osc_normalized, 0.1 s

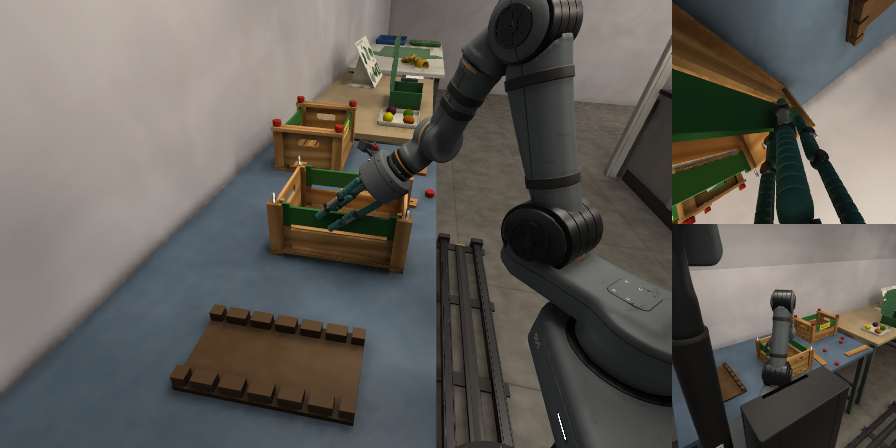R 552 -283 909, 70 2 -71, -3 100 -1, 33. Base. Camera 396 386 1361, 17 -81 -56, -97 -22 3

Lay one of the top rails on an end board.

[0.001, 0.002, 0.082, -0.004, -0.001, 0.001, -0.13, 0.000, 0.000, 0.000]
